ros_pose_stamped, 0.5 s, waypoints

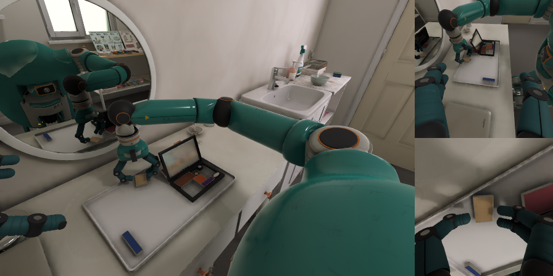R 575 -89 805, -4 -4 -100, -51 -86 6, 42, tips 0 -30 130, 12 29 131, -12 29 131. L 429 169 1055, 7 -84 -54, -100 -3 -8, 126, tips 0 75 145, 12 -74 147, -12 -74 147. Base. Camera 125 177 1266, 49 -70 -52, -80 -59 4
right_pose: {position: {x: 0.5751, y: -0.0893, z: 0.8054}, orientation: {x: 0.963, y: -0.267, z: -0.015, w: 0.027}}
right_gripper: {position: 0.0418}
right_thumb: {thumb_x: 0.0000, thumb_y: -0.0303, thumb_z: 0.1296}
right_index: {index_x: 0.0115, index_y: 0.0286, index_z: 0.1308}
right_middle: {middle_x: -0.0115, middle_y: 0.0287, middle_z: 0.1310}
left_pose: {position: {x: 0.4287, y: 0.1694, z: 1.0555}, orientation: {x: 0.617, y: -0.625, z: 0.367, w: 0.306}}
left_gripper: {position: 0.1261}
left_thumb: {thumb_x: 0.0000, thumb_y: 0.0751, thumb_z: 0.1454}
left_index: {index_x: 0.0115, index_y: -0.0741, index_z: 0.1465}
left_middle: {middle_x: -0.0115, middle_y: -0.0741, middle_z: 0.1465}
base: {forward: 0.0000, left: 0.0000, turn_left: 0.000}

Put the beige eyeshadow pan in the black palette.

right_pose: {position: {x: 0.5774, y: -0.0918, z: 0.7895}, orientation: {x: 0.962, y: -0.272, z: -0.015, w: 0.027}}
right_gripper: {position: 0.0420}
right_index: {index_x: 0.0115, index_y: 0.0287, index_z: 0.1308}
right_middle: {middle_x: -0.0115, middle_y: 0.0288, middle_z: 0.1309}
